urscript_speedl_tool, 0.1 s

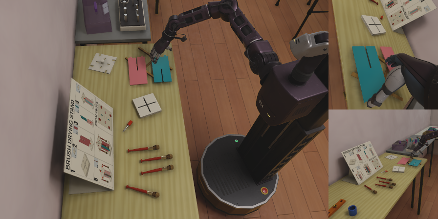R 54 1158 1071, 8 98 17, -74 18 -65, 81, tips 13 -17 100, 18 96 100, 3 97 102, -11 97 98, -24 94 81. Base. Camera 1240, 4 84 53, 100 -5 0

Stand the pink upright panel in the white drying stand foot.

speedl(in_tool([-0.025, 0.153, 0.028, -0.17, 0.24, 0.63]), a=5)
rq_move(0)
set_thumb([0.000, 0.000, 0.000])
set_index([0.000, 0.000, 0.000])
set_middle([0.000, 0.000, 0.000])
set_ring([0.000, 0.000, 0.000])
set_little([0.000, 0.000, 0.000])
set_base([0.000, 0.000, 0.00])
